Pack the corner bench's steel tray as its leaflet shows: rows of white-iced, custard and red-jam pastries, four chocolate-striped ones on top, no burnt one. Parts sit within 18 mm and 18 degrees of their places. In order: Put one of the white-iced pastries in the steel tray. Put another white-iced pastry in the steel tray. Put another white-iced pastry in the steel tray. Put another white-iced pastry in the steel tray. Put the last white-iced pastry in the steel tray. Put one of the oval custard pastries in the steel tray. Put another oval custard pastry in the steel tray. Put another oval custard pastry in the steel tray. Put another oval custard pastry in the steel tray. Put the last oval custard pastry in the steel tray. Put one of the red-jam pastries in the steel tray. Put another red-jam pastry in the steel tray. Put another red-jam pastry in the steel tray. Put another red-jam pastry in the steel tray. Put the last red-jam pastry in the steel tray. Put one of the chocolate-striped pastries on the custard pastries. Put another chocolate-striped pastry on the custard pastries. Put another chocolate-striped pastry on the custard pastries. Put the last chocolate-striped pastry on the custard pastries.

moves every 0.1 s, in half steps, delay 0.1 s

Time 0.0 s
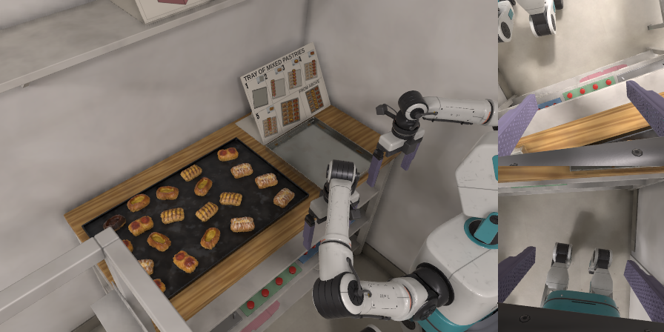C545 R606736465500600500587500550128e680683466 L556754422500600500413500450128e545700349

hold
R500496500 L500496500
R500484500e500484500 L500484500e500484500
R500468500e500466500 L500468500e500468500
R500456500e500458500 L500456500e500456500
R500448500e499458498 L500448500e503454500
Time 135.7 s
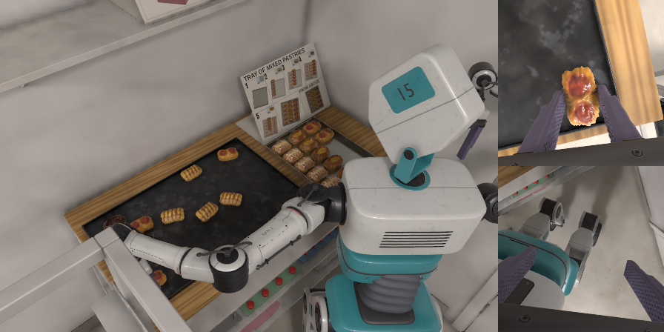C545 R645724473487598485598515516128e721676455 L429785404514599509557500418047e489710370

L575480575e521488483
L577486577
L577490577501498498500
L577492577
L577494577501498498500
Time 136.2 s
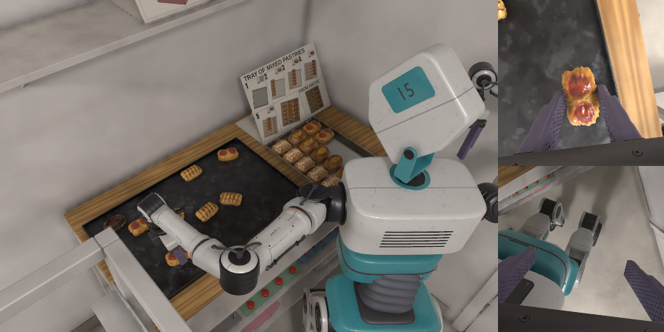C545 R645724473487598485598515516128e721676455 L449779423513599509558500419047e494705366

L579496578e490498510
L577496580
L576496578501498498500
L576496578
L579498578
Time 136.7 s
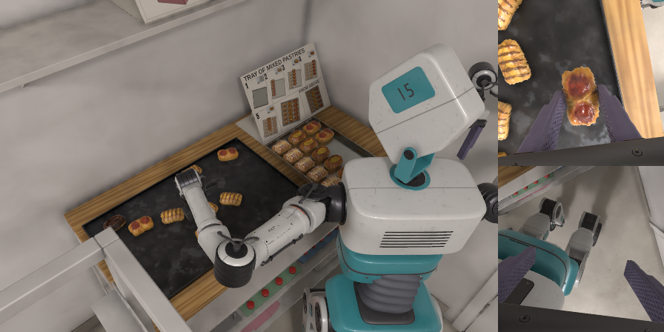C545 R645724473487598485598515516128e721676455 L469778444513599509559500419047e491703370

L579498578502498497500
L577498577e455510553
L577498577e450514563
L576498578e447516576
L577500577501498498500e449520590
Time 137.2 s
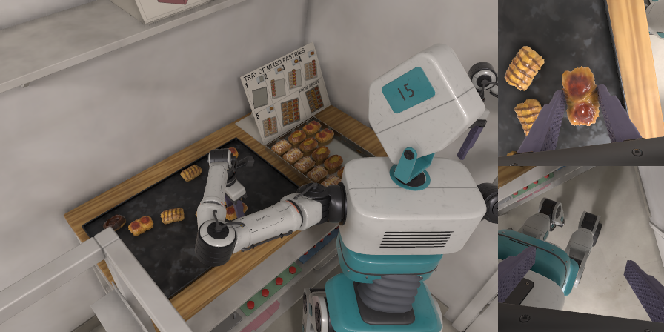C545 R645724473487598485598515516128e721676455 L491777466513599510560500420047e479703384

L577500577e451528599
L577500577e457538612
L576498578503498500500e467548622
L576500578
L577500577
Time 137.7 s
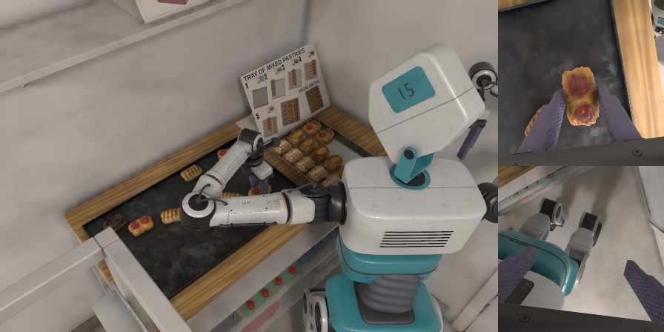C545 R645724473487598485598515516128e721676455 L512777487513599510561500421047e467712414

L577500577500498500500
L577500577
L577500577501498498500
L577502577
L577502577
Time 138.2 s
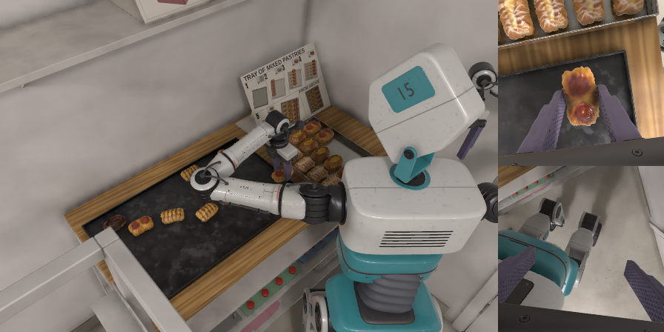C545 R645724473487598485598515516128e721676455 L532777508513599510563499422047e470728451

L579502578503498500500
L577502577
L577502577
L577504577500498500500
L577504577
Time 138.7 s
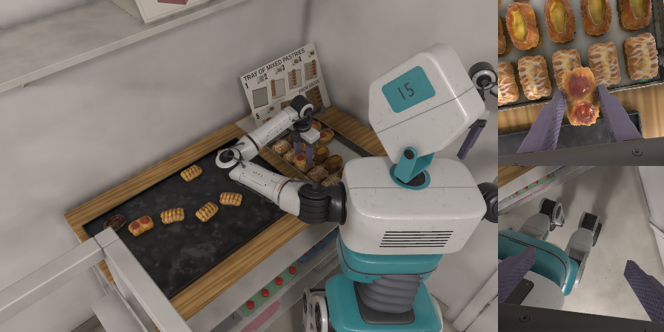C545 R645724473487598485598515516128e721676455 L554778529513599510564500423047e488735478

L577506577503498500500
L576506578
L576508578
L576510578
L573514576504498498500
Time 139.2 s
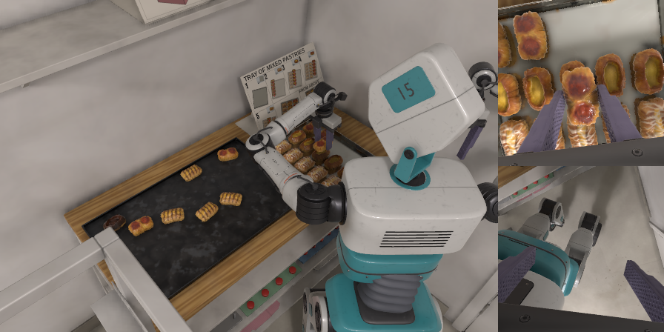C545 R645724473487598485598515516128e721676455 L575780550513599510565499424047e512733495

L569518570
L553526555
L536530539
L515520522
hold
